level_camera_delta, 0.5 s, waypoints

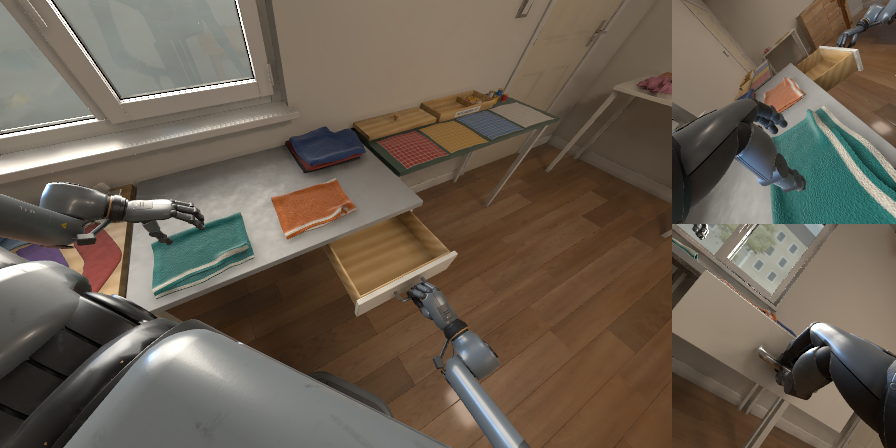R 244 695 285, -32 69 64, -30 -72 63, 0, tips 16 39 121, 24 52 123, 6 49 124, -13 56 121. L -433 504 390, 19 98 8, -86 20 -47, 80, tips 17 1 124, 28 -94 125, 6 -95 125, -17 -95 121. Base. Head 22 50. Camera 1371, 0 77 64, 100 0 0

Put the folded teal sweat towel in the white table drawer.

R507495483501500500500t506532483i498481489m500489493r501494497 L500498498500500500500t500500500i500499500m500500500r500500500 B500500500 E499500
